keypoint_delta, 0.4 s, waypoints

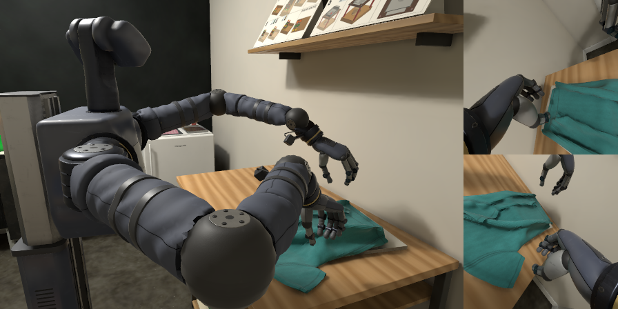R 202 371 634, 10 99 3, 74 -9 67, 27, tips 14 26 124, 21 68 125, 4 68 125, -13 69 122, -28 70 109. L 322 309 853, 26 96 8, -77 15 62, 38, tips 15 -20 124, 21 -73 125, 4 -73 125, -13 -74 121, -28 -75 109. Base. Camera 1300, 0 26 97, 100 1 0

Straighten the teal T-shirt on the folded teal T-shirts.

R505581495483498499475506494t500500500i500500500m500500500r500500500l500500500 L577579411503493526495502503t500500500i500500500m500500500r500500500l500500500 B500500500
